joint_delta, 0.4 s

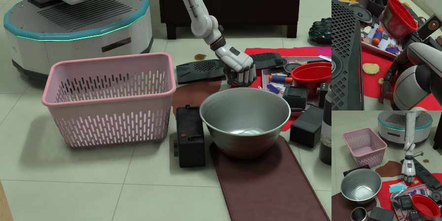R joints -26 81 74 9 -16 1, 685 326 1, 3 1 -100, 91 42 3, 0, tips 24 54 155, 27 72 157, 9 62 103, -14 57 92, -30 56 83. Torso joints 9. Camera 1921 -901 999, -70 48 -53, 60 79 -7

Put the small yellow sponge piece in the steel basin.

R501438556498507498500t501504498i500497498m500500493r500501493l501501495
